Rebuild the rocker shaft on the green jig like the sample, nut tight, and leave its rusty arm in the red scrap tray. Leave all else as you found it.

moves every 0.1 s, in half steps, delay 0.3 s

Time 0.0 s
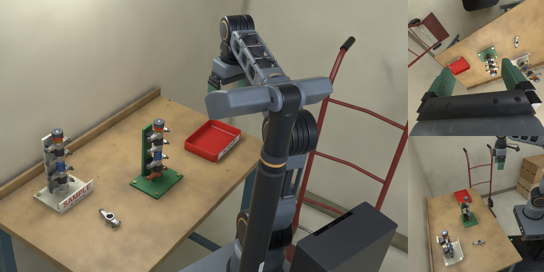C536 R531684557500600500422500438094e560657480

hold
B499500496
B495500487
B490500473
B486501460
R503500499 B482501448
R502500501 B479501439
B476502432
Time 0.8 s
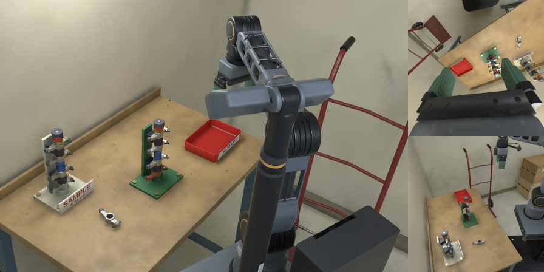C536 R540684557500600501418500443094e562657478

B474502426
B473502426
R500500500 B473502426
B474502428
B475502431
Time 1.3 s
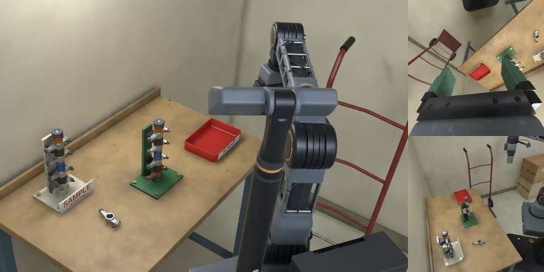C536 R572684549500600501405500469094e570657468

B478501439
B482501449
B486501460
B490501471
R497500501 B494500484
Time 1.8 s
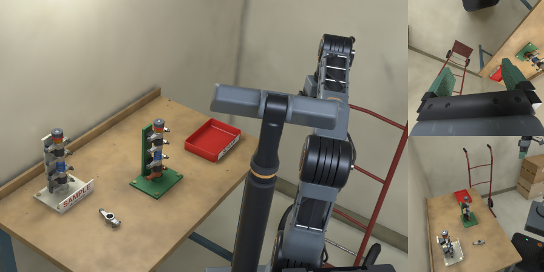C536 R593684536500600501401500490094e575657457

B501500495
B513500498
B527500497
B541500493
B551500492
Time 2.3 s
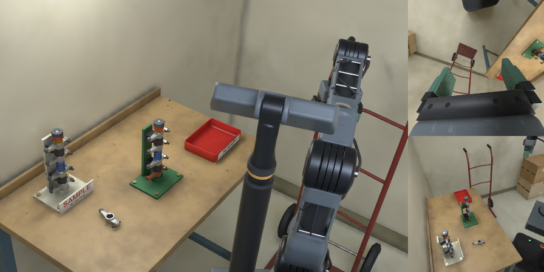C536 R598683534500600501400500495094e576657456

B558500491
B561500491
B560499490
B558499491
B549500495
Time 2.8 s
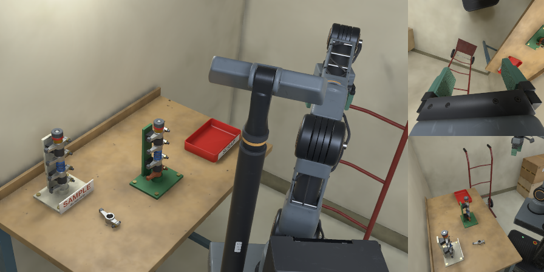C536 R599684562500600501400500498094e576657483

B539500498
B526500497
B512500497
hold
hold
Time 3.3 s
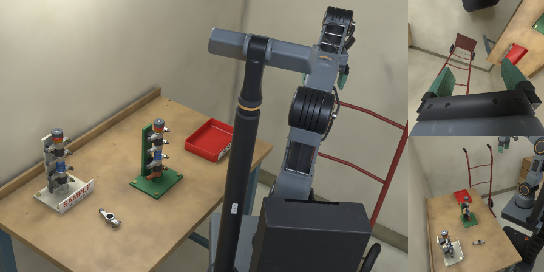C536 R601684586500600500400500500094e576657507

hold
hold
hold
hold
hold
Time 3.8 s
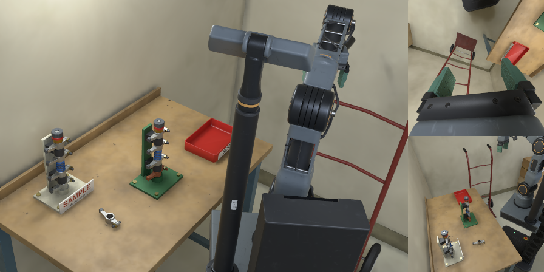C536 R602684586500600501400500500094e576657508

R478506501500510500460
R452514502500520500460
R428520504500528500460
R415524506500534500461
R411526506500538500500
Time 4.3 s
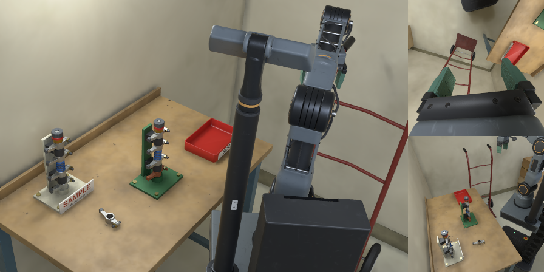C536 R595686586500600501400500510084e576657506

R411524506500538500500
R411524506500538500500
R408526506500538500500
R408526506502538501500
R408526506501538503500
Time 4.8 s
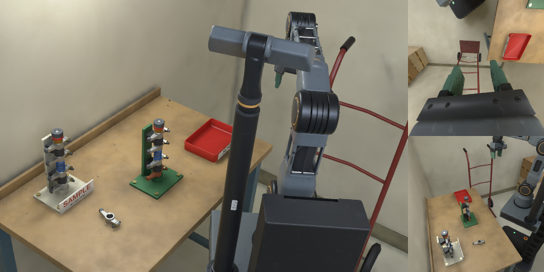C536 R571692587501600500410501543050e578657504

R410526507501538503500
R410526507499538502500
R407526508500538500500
R410526507502538501500
R410526507502538501500
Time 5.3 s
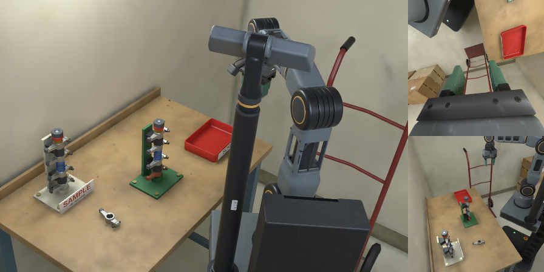C536 R546699589501600500430501572050e578657510

R410526507499538502500
R409528509499538502500
R409530509502538501500
R410532507502538501500
R411534506501538503500
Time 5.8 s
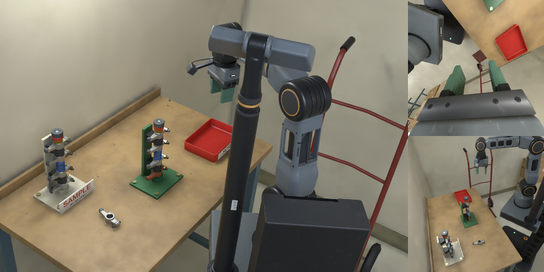C536 R521707591501600500460501592050e572658521

R412538508501538503500
R414540508500538500500
R417544507500538500500
R419548508502538501500
R426550508502536501500
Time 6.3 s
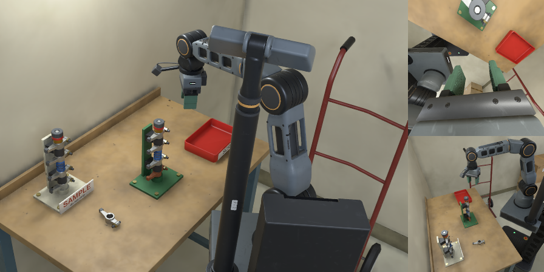C536 R498717592501600500494500600050e559661531

R436550506501532503500
R460544504501520503500
R483534502500510500500
R497518501
R499508502
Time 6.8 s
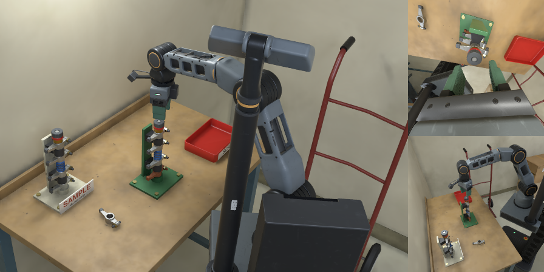C536 R482728593500600500519500598050e547668538

hold
hold
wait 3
R502514497
R503528495
R502530497
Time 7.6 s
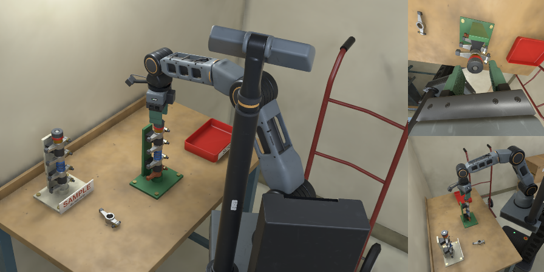C536 R482731593500600500521500598050e546669539

R501522498
R500512500
R500504500
hold
R502500501500500500460
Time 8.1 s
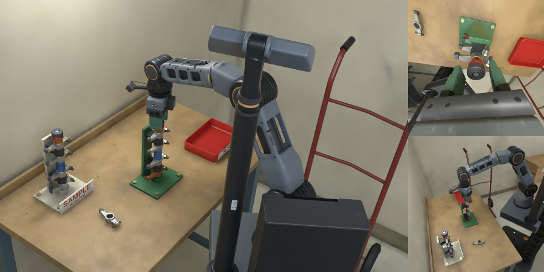C536 R482737593500600500521500598050e546669539

R500500500500500500460
R500500500500500500460
R500500500500500500460
R500500500500500500461
hold
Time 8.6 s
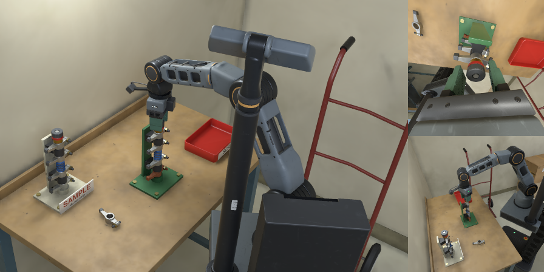C536 R482737593500600500521500598039e546669539

hold
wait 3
R500500500500456500500
R500500500499412502500
R500500500499394502500
R500500500499392502500
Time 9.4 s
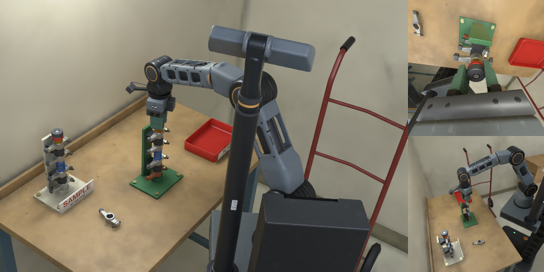C536 R482737593500600500509500600032e546669539

R500500500498392499500
R500500500498394499500
R500500500498394499500
R500500500498394499500
R500500500498392499500
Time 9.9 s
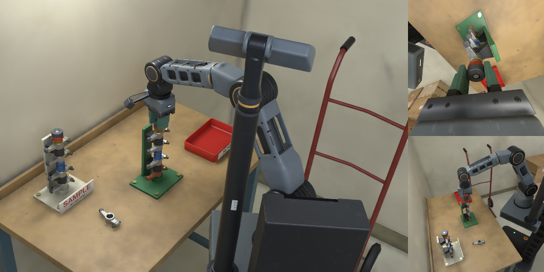C536 R482737593500600501416499554032e546669539

R499500502498392499500
R499500502498392499500
R499500502498394499500
R499500502500392500500
R499500502500394500500
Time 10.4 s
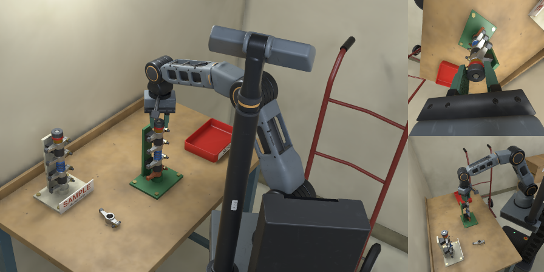C536 R482737592500600500405500468032e546669539

R499500502500394500500
R497500501500394500500
R497500501499392502500
R497500501497390501500
R498500499498392499500
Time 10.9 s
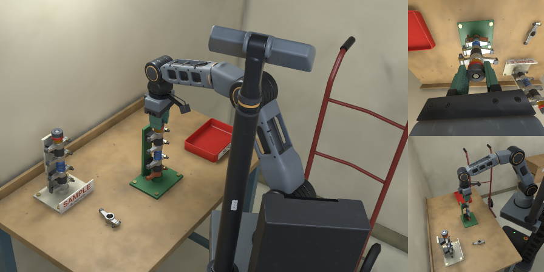C536 R482737593500600500485500401032e546669539

R498500499498394499500
R498500499498392499500
R498500499497392501500
R498500499497392501500
R498500499498392499500
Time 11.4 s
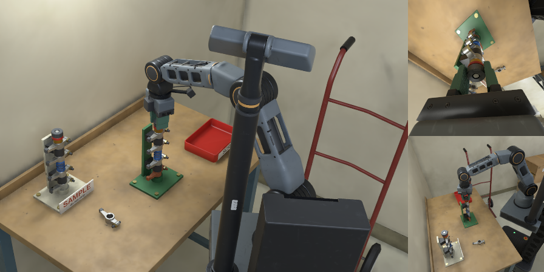C536 R482737593500600501575500434032e546669539

R498500499500392500500
R498500499500394500500
R500500500500392500500
R501500498500398500500
R501500498500436500500
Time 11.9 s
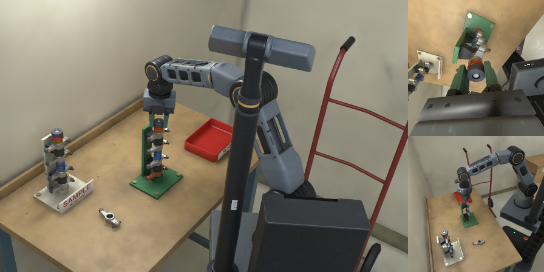C536 R482736593500600500599500516032e546669539

hold
R501500498500496500500
hold
hold
R501500498500502500512
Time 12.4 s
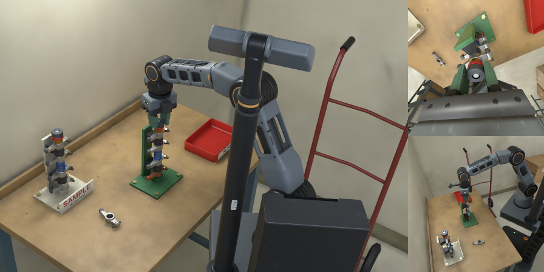C536 R482736593500600500579500561032e546669539

hold
hold
hold
R500500500500508500500
R500500500500546500500
R500500500500588500500
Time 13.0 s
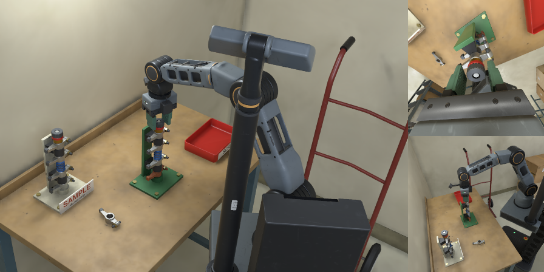C536 R482736593500600500579500561044e546669539

R500500500500610500500
R500500500500612500500
R500500500500612500500
R500500500500612500500
R500500500501614498500
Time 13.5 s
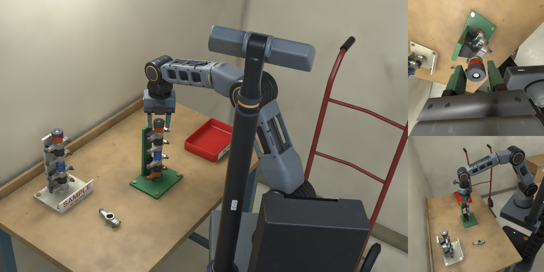C536 R482737593500600500600500490044e546669539

R502500501501614498500
R500500500500612500500
R500498500500612500500
R500498500500612500500
R500500500500612500500
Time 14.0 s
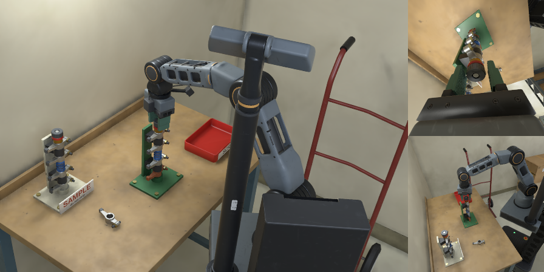C536 R482737593500600500542500409044e546669539

R500500500501612498500
R502500501501614498500
R500500500502612501500
R500500500502612501500
R500500500500612500500
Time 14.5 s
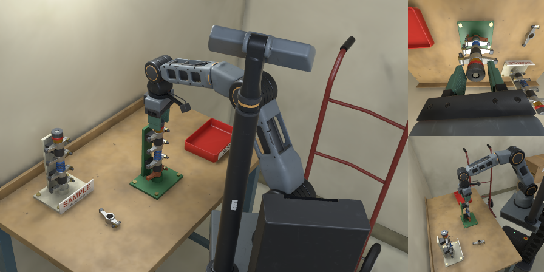C536 R482736593500600500442500418044e546669539

R500500500500612500500
R500500500500612500500
R500500500500612500500
R500500500500612500500
R502500501501612498500
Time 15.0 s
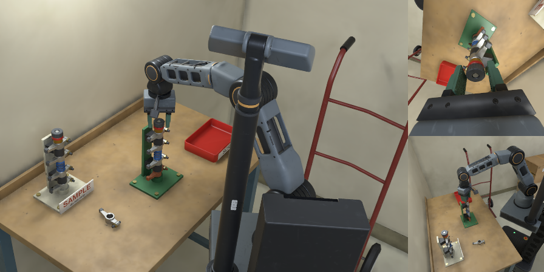C536 R482736593500600500402500519044e546669539

R502500501501612498500
R500500500502614501500
R500500500502614501500
R501498498500610500500
R500500500500610500500
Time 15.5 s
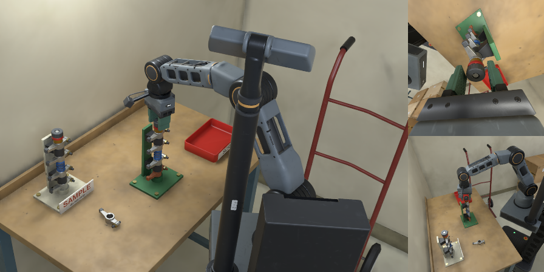C536 R482737593500600500468500595044e546669539

R500500500500606500500
R500500500501566498500
hold
R500500500500504500500
R500500500500500500460
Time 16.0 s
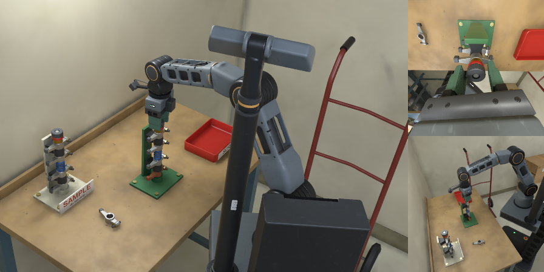C536 R482736593500600500546500589044e546669539

R500500500500500500460
R500500500500498500460
hold
hold
R500500500500500500464
hold
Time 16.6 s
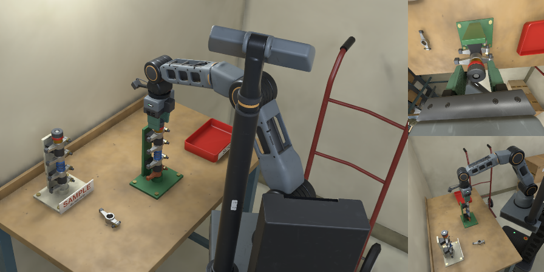C536 R482737593500600500546500589040e546669539

hold
R500500500500494500500
R500500500500454500500
R500500500499412502500
R500500500499392502500
R500500500499388502500
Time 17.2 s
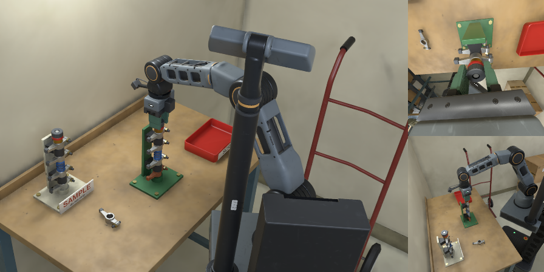C536 R482737593500600500541500591032e546669539

R500500500497386501500
R500500500497388501500
R500500500497388501500
R500500500498386499500
R500500500498388499500
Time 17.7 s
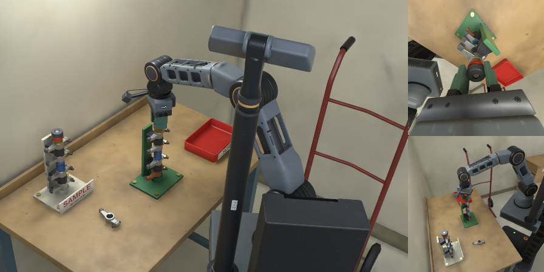C536 R482736593500600501437499578032e546669539

R500500500498388499500
R500500500498388499500
R500500500498388499500
R500500500498388499500
R499500502498388499500
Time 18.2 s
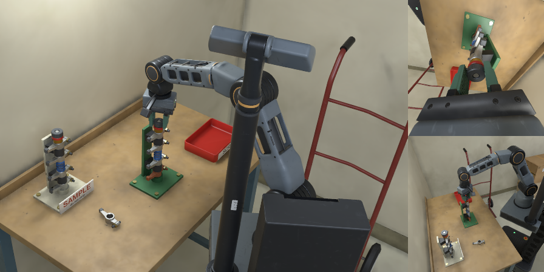C536 R482736593499600501400499495032e546668539

R499500502499386497500
R499500502499388497500
R500500500498388499500
R500500500498386499500
R498500499498388499500
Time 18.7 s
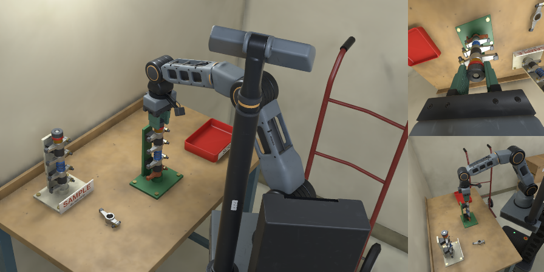C536 R482736593499600500454500411032e546669539

R498500499498388499500
R498500499498388499500
R498500499498388499500
R498500499498386499500
R498500499498388499500
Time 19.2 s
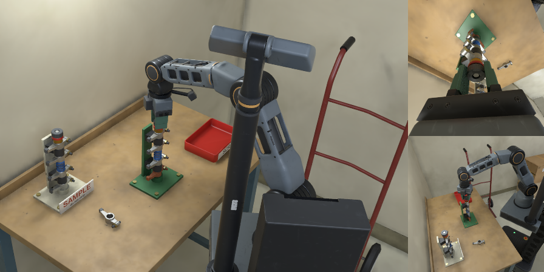C536 R482736593500600500562501422032e546669539

R500500500498388499500
R500500500498386499500
R500500500498386499500
R500500500498396499500
R500500500498434499500
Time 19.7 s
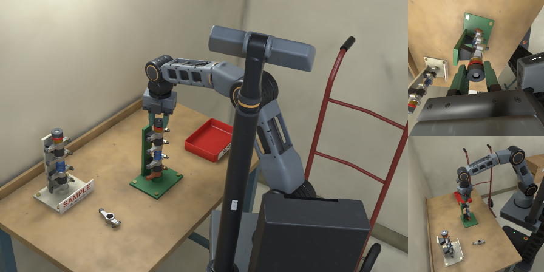C536 R482736593499600500600501504032e546669539

hold
hold
hold
R500500500500500500512
hold
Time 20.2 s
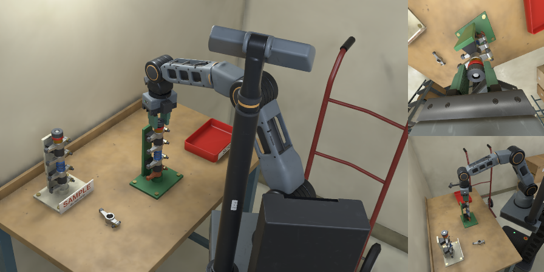C536 R482736593499600500579500561032e546669539

hold
hold
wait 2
R501500498501524498500
R501500498501570498500
R500500500500602500500
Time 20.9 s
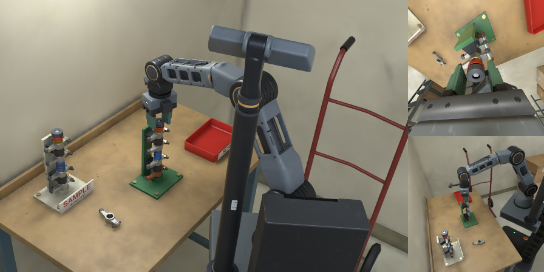C536 R482736593499600500579500561044e546669539

R500500500500612500500
R500500500500612500500
R500498500500612500500
R500498500500612500500
R500500500500612500500
